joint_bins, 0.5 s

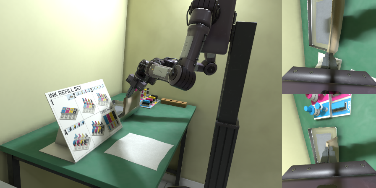R joints -8 20 -26 109 -2 -69 -56, 459 -144 171, 45 0 -89, -89 0 -45, 3. L joints 5 21 -46 104 8 -74 132, 458 69 171, 45 1 -89, -89 -1 -45, 2. Torso joints 945. Base. Camera -45 1200 499, 34 -91 -25, -92 -37 9

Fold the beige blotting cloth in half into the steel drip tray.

163 110 137 86 118 139 119 0 152 102 146 85 115 143 117 0 128 128 128 128
